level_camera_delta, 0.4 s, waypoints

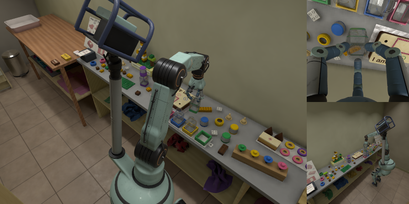R 212 819 933, 0 100 0, -45 0 89, 37, tips 0 -27 146, 21 12 146, -23 14 146. Base. Camera 1001, -3 67 74, 100 5 0

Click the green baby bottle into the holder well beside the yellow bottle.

R516441421499511500485t500511496i487492494m513493495 B500500500
